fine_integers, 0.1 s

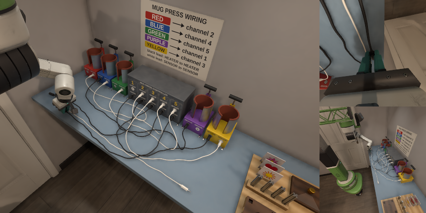R 543 308 32, 0 42 -91, -100 -1 0, 14. Base. Camera 228 -443 736, 63 36 -69, 55 -83 8
54278,30755,3206,-19864,19721,4357,1366,0,0,0

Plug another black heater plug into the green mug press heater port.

56547,29818,6673,-18043,21158,3950,0,-4,1,1
